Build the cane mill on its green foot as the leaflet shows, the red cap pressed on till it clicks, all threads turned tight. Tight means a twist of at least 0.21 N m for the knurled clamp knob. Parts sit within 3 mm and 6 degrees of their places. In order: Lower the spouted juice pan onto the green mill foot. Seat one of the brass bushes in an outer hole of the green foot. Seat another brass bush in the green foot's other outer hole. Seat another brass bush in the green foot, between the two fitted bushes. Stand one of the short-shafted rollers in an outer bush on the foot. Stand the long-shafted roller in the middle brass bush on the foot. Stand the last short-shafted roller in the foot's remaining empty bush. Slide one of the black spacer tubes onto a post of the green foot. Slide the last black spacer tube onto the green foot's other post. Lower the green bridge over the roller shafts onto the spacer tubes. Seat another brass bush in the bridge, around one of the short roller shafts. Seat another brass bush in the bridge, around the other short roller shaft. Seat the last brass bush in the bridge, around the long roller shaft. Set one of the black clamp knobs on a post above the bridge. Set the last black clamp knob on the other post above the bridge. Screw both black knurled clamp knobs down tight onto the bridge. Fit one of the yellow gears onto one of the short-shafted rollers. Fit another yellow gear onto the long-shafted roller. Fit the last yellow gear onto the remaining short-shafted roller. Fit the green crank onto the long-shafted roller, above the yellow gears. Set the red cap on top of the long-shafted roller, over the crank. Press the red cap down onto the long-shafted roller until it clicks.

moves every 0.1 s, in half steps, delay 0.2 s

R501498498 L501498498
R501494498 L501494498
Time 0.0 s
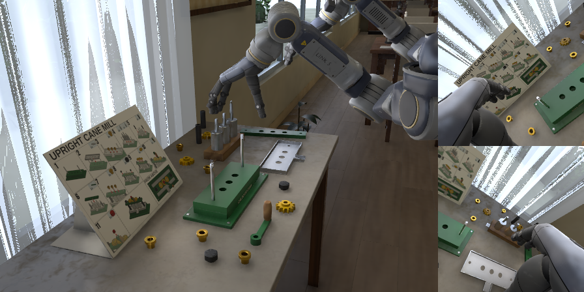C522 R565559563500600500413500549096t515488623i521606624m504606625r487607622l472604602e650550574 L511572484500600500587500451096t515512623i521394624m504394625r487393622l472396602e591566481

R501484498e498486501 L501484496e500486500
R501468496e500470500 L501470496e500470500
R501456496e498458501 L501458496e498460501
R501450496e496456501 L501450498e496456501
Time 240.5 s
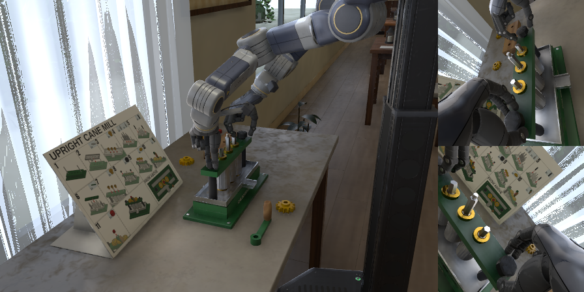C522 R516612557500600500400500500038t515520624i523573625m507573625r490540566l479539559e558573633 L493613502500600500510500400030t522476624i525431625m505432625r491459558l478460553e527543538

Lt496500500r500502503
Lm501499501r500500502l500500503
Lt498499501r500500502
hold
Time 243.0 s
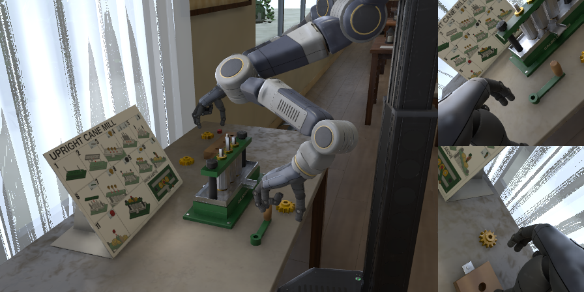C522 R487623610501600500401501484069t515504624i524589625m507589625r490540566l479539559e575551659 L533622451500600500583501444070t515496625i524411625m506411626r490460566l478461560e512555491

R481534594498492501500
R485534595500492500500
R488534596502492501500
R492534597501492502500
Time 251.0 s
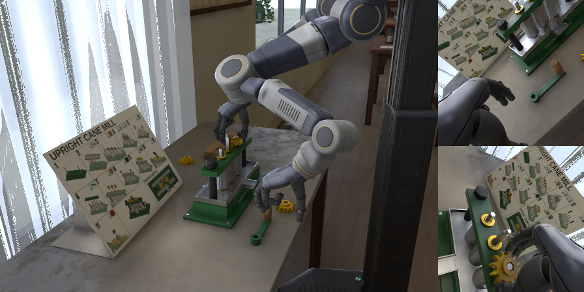C522 R508611540499600499407499462049t514515625i524578626m506578625r490543555l478542551e546564629 L533622451500600500583500445070t515496625i524411625m506411626r490460566l478461560e512554492

Rt500493500i500506500m500506500r500498504l500499504
Rm500504500l500499503
Rt501497500r500498507l501498506
R502488499l500499503
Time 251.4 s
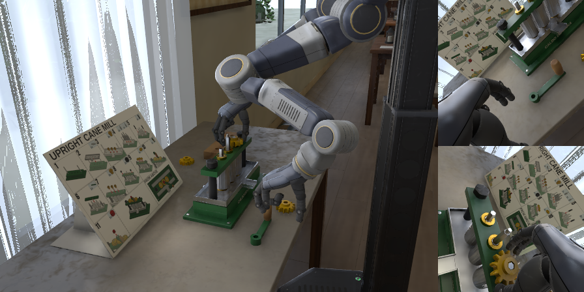C522 R508612540499600499407499462056t514511625i524583626m506583625r490543556l478541551e546564629 L533622451500600500583500445070t515496625i524411625m506411626r490460566l478461560e512554492

R502464499r500500503
R501442502r500500502l500500502
R498428507r500500502
R487440522500506500500t500496500i500504500m500504500r500500502e487472512
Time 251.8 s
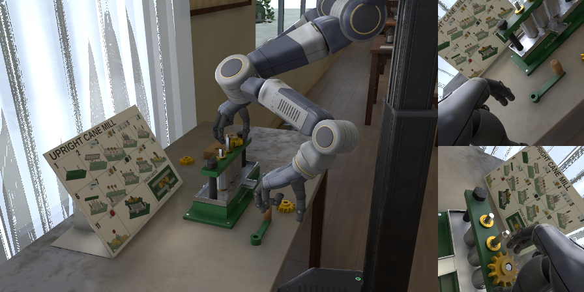C522 R508607540499600499407499462062t515508625i524585626m506585625r490541563l478540556e544562629 L533622451500600500583500445070t515496625i524411625m506411626r490460566l478461560e512554492

R469482547500516500500r500500502l501500502e507484527
R452518568500524500500m500504500
R447538576499526498500r500499501
R449546575500524500500
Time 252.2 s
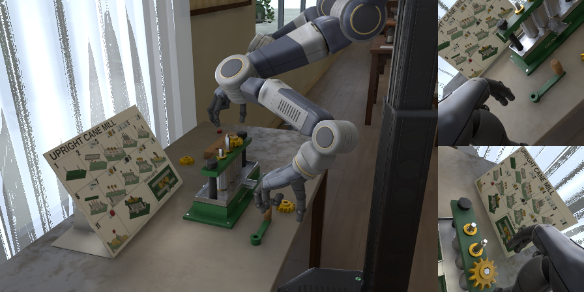C522 R503599547499600499405499470068t515505625i524589626m506588625r490541565l479539559e545559634 L533622451500600500583500445070t515496625i524411625m506411626r490460566l478461560e512554492

R451552573502522499500e531510523
R454558568502522499500e527510516
R453560566500522500500e525514510
R455562564501520502500e522516505
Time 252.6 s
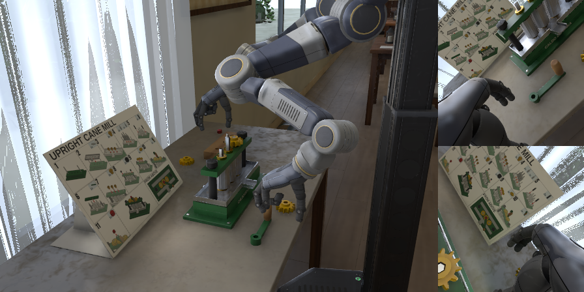C522 R493608562500600499401500485070t515504625i524589626m506589625r490540566l479539559e551561638 L533622451500600500583500445070t515496625i524411625m506411626r490460566l478461560e512554492

R455562565501520502500e516516500
R455562565500522500500e511516493
R455562565500522500500e503514489
R455560564501520502500e498512486
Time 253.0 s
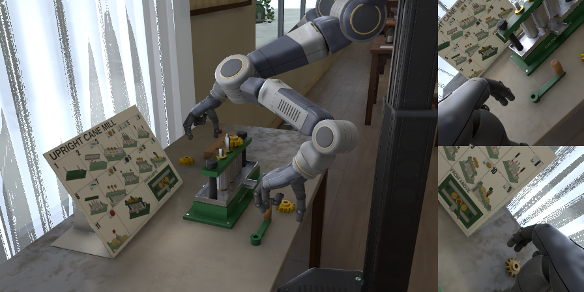C522 R481624578500600499400500503070t515504625i524589626m506589625r490540566l479539559e556565639 L533622451500600500583500445070t515496625i524411625m506411626r490460566l478461560e512554492

R454560562501520502500e494512483
R459556556500520500500
R469544547502516499500
R481528532502510501500
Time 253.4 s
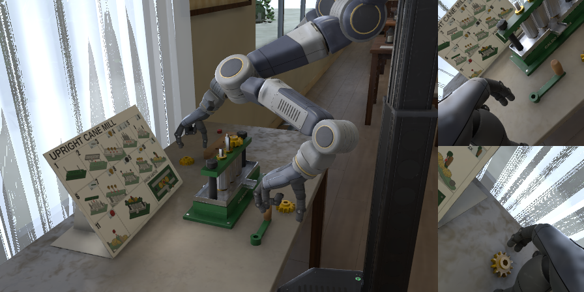C522 R470637592500600500402500519070t515504625i524589626m506589625r490540566l479539559e555568636 L533622451500600500583500445070t515496625i524411625m506411626r490460566l478461560e512554492

R493510514501504502500
R501500502
hold
hold
